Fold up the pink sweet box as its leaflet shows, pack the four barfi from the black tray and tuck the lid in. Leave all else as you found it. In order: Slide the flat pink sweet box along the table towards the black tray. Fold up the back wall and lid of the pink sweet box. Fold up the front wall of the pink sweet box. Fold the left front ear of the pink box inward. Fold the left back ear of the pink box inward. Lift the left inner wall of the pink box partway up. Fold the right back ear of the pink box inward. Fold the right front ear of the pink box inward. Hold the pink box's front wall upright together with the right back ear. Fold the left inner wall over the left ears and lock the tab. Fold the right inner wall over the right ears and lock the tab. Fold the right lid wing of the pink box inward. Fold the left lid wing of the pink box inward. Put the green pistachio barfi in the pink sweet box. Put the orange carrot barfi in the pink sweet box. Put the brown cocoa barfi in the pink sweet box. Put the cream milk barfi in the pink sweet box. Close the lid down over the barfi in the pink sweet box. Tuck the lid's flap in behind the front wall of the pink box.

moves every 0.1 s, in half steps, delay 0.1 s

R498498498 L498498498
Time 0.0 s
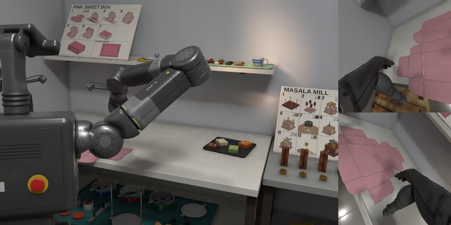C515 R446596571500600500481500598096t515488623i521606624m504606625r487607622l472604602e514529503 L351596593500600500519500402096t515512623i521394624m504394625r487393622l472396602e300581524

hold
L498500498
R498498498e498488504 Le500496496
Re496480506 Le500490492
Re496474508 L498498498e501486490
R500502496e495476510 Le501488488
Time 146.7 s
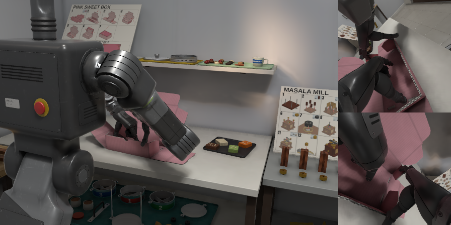C515 R485619582523596487551500586096t515463606i521630607m504630608r487631604l469625584e509590506 L454625597501600503409499541072t515512623i515394624m506457574r490460566l479461560e359567587

hold
Rt501502502
Rt501502502
hold
Rm504500500
Ri496499499
hold
hold
Rm504500501
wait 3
Rm504500500
Rt501502501
Ri496500501
hold
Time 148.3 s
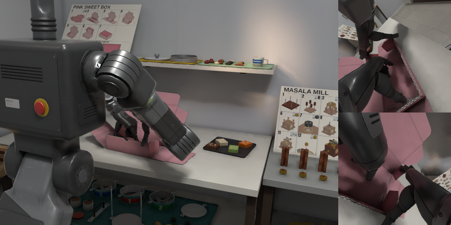C515 R485619582522596486551500586096t515463606i521630606m504631608r487631604l469625584e509590506 L454625597501600503409499541072t515512623i515394624m506457574r490460566l479461560e359567587

Ri496499501
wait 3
Rt501503502i496499500m504499500
hold
Rt501503503
hold
hold
Rm503499501
hold
L500482500t500489502i500505502
L500452502500502498500t500484502i500510502
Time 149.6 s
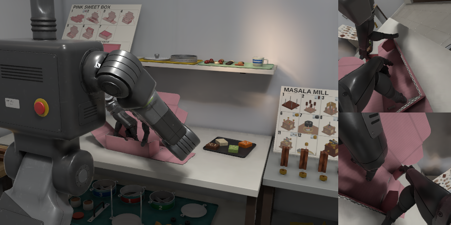C515 R485619582522596486551500586096t515464606i521630607m504630608r487631604l469625584e509590506 L454625597501600503409499541071t515512623i515395624m506457574r490460566l479461560e359567587

Ri496499500 L498428506500504496500t500484501i500511501
L496424508498504496500t500488500i500512500
Rm504500500 L491432510496502494500t500489500i500511500
L489448509496502494500t500487500i500512500e484478507
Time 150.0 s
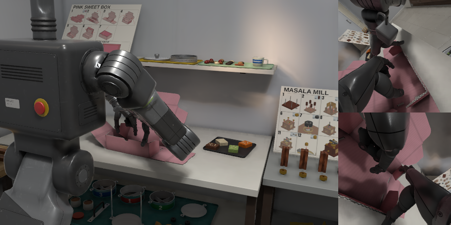C515 R485619582522596486551500586096t515464606i521630607m504630608r487631604l469625584e509590506 L454611598504600503410502543045t515493624i515410625m506457574r490460566l479461560e358562589

L479460513494502494500t500488500i500512500
L461468522492502492500t500492500i500511500
L438476535493500490500t500498500i500505500
L415480545493500490500t500499500i500505500
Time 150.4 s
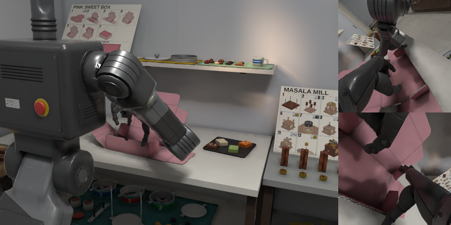C515 R485619582522597486551500586096t515464606i521630607m504630608r487631604l469625584e509590506 L448603602509600498410509544025t515480625i515424626m506457574r490460566l479461560e353559590

L403482549491500489500t500495499i500508499m500500499r500500499l500499499
Rm503500500 L395486552489500487500t500499500i500502500m500499500l500499500
Rt501502501 L395492552489500485500e437496478
L393500552489500481500m500500501e443498477
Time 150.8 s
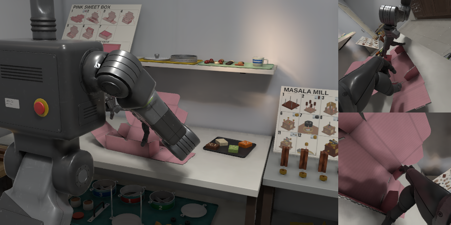C515 R485619582522596486551500586096t515464606i521630607m504630608r487631604l469625584e509590506 L428600612518598492412520542020t515478624i515429625m506456574r490460566l478461559e339559586

L397510548489502477500r500500501e457506478
L397526546487502475500
Rt502503502 L418544537485500473500
L459560518485500473500
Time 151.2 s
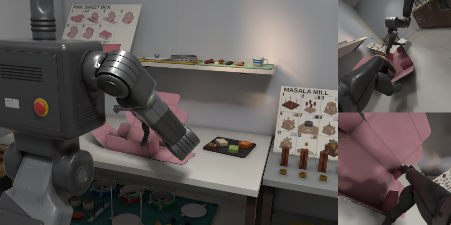C515 R485619582523596486551500586096t515463606i521630607m504630608r487631604l469625584e509590506 L407604622534593484417538540022t515479625i515427626m506457575r490460566l478460560e329560582

L498568500487500475500
Ri497499501 L519568491491500479500
Rt502503503 L523548489495500486500
L523516487496500492500
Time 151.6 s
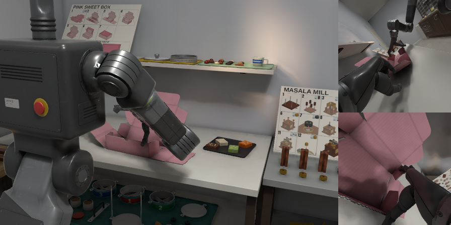C515 R485619582522596486551500586096t515463605i521630607m504630608r487631604l469625584e509590506 L407617623549584476424555536022t515479625i515427626m506457575r490460566l478460560e335570580

L529482486498500494500
L543460478498500496500e490492499
L556450471
L564452468
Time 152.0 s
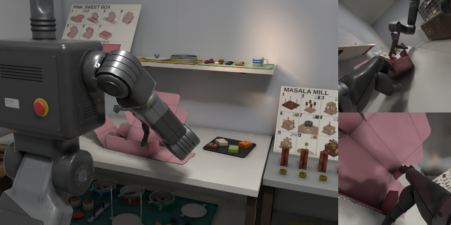C515 R485619582523596486551500586096t515464606i521630607m504630608r487631604l469625584e509590506 L414613619553581475427559535022t515479625i515427626m506457575r490460566l478460560e336572579

Ri496499500 L566468466502500502500
L566482468502500506500
Rt501503502 L554492473502500506500
L531496484i499500500
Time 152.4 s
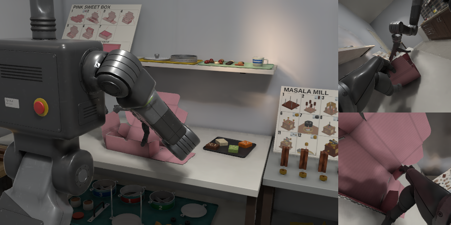C515 R485619582523596486551500586096t515464606i521630607m504630608r487631604l469625584e509590506 L426608613550583475425556536022t515479625i515427626m506457575r490460566l478460560e336571579

hold
Rm503499501 L500498498502500500500
hold
hold
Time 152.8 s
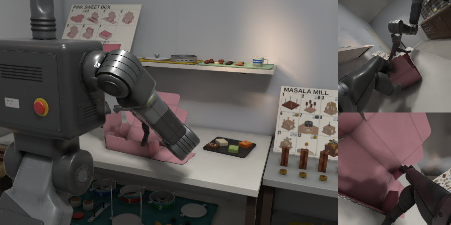C515 R485619582523596486551500586096t515464606i521630607m504630608r487631604l469625584e509590506 L428608612550583476425555536022t515479625i515428625m506457574r490460566l478460560e337571580

R498502494498504496500t501502501i498497502m502497502r500498502l501499502 L508498500500502500500
R494500492496508494500t500501501i499492507m500492507r500492507l502494507 L514500501
R490498491496508494500i500488510m500488510r500488510l502490510 L516500501500504502500
R492498492496508494500t501500500i500487510m501488510r500488509l502489511 L514500499
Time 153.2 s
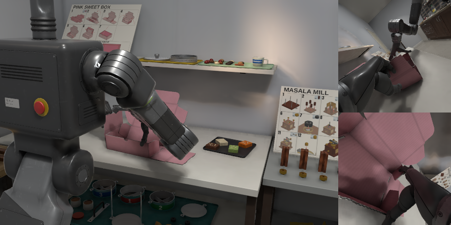C515 R484618582524596484554500584096t514464606i522627610m503626612r487626609l471620589e507590507 L430608612550583475425555537022t515479625i515428625m506457574r490460566l478460560e339571580

R494500492494506496500i499485510m502487509r500488508l501488510
R496500492492502498500t500501500i499491505m502495502r500494504l500497502 L504500496
R495500490492500500500t500507506i498495502r500495503l500498501 Li500499500
R497502490492500500500t500509508i498495501m502500499r500497502l500499500
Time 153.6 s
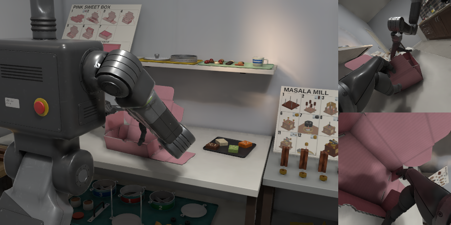C515 R483618581526594480556502583096t515465606i523615620m502613621r487613618l472608600e505590510 L431608613549584475425555538022t515479625i515428625m506457574r490460566l478460560e341571581

R496502492492500502500e500494508 L502498498i500498500
R498500492490500503500i498496501
R500502494490500505500t500504502i498495502m502498501r500498501l499501499
R500504494488500507500t500503502r500497502l499501500
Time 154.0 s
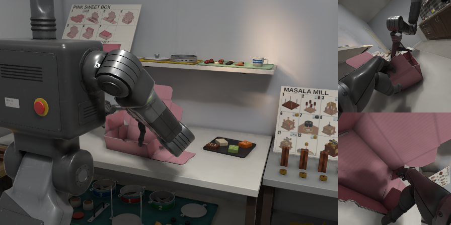C515 R482618579525594475556507582096t515473614i524614619m502613621r488610620l473604602e505589511 L431608613549584475425555538022t515479625i515428625m506457574r490460566l478460560e341571581

R500506494488500507500t500504502i497494503m502498501r500498501l499502499
R502506494490500505500t500505503i497493504m503498502
Rt500506503i497492504m503498502
Rt500508503i497490504m503497502r500496501l500497502
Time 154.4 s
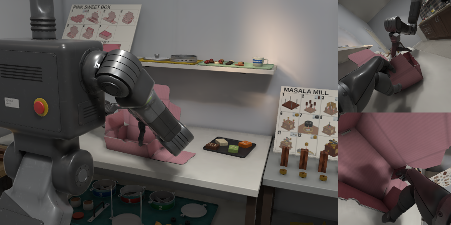C515 R482618579522593470556513582096t515478617i524612621m501609623r487608621l472606601e504589512 L431608613549584475425555538022t515479625i515427625m506457574r490460566l478460560e341571581

R502504496t501509503i497489504m503496502r500495501l500496502
Rt501509503i497488504m503496501r500495500l500496502
Rt501510504i497487505m503496502r500495500l500497502
Rt500510503i497488504m503496501r500496500l500498502
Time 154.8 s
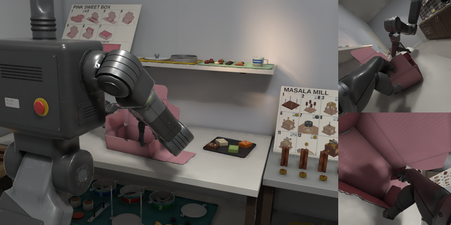C515 R482618579522593470556513582096t515487621i524607624m501602625r487602622l472601604e504589512 L431608613549584475425555538022t515479625i515427625m506457574r490460566l478460560e341571581

Rt500510503i497487504m503496501r500497500l500497502
Rt500511503i497487503m503495500r500496500l500496502
Rt500507502i497490502m503497500
Rt500501501i497494501m503499500
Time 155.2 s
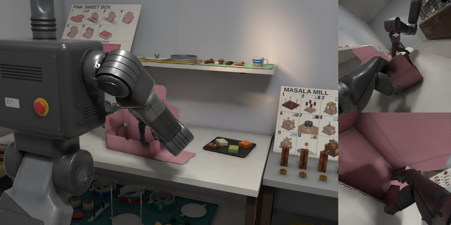C515 R482618579521593470556514582086t515497624i524598627m501597626r487597622l472597606e504589512 L431608613549584475425555538022t515479625i515427625m506457574r490460566l478460560e341571581

Rt500500501i497490499m503493499r500496500l500497501 Li500499500
Ri497491499m503494499r500491500l501492503 L504498496
Rt500499501i497493499m503496500 L521502491502502500500
Rr500494500 L539504484e522502507
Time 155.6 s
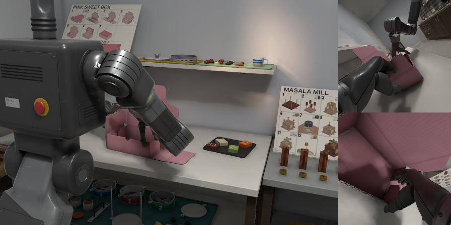C515 R482618579521593470556514582083t515495625i524594626m501593625r487590622l472592608e504589512 L432608613549584475425555538022t515479625i515428625m506457574r490460566l478460560e341571581

Rt501500500 L545508479500502500500e526504507
R500502496t501501500i497497500l500499500 L543508478500502502500
R500502496498498500500t501500500 L537512480502502504500
L531514482506500508500i499495501
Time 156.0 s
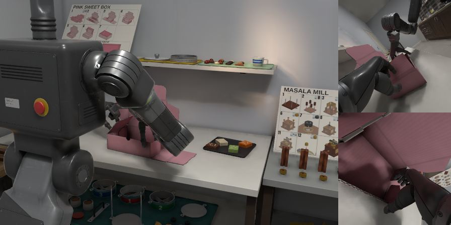C515 R482618579521593469556514581085t514493624i524594625m500593625r487586622l473588609e504589512 L440610609548584474426554539020t515479625i516431625m506457574r490460566l478460560e345572582

Ri497497500 L523512485511500521500i498494501
L517510489516500531500i498493501
L512510493520500535500
L508512492520498535500
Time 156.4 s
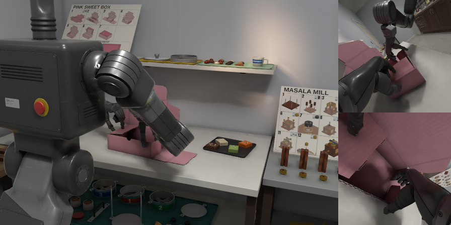C515 R482618579521593469556514582086t514492624i524594625m500592625r487586622l473588609e504589512 L443612607534592481419539543023t515479625i514426625m506457575r490460566l478460560e348570584

L508514492518500535500
Rm504499500 L506516494518500535500e523464521
L506516494518500535500i501501500
L504516494518500533500i501502500
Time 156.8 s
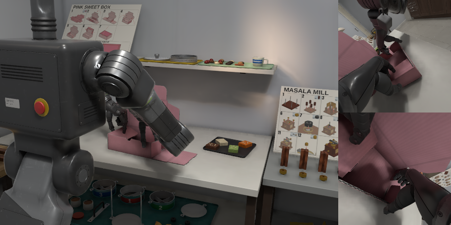C515 R482618579521593469556514582086t514492624i524594625m500592625r487586622l473588609e504589512 L444616607511599494412512547024t515479625i514424625m506457575r490460566l478460560e351563588

L504516494518500533500
L502516496518500535500i500503501
L500516498518500535500
L496514500516500531500i500503500
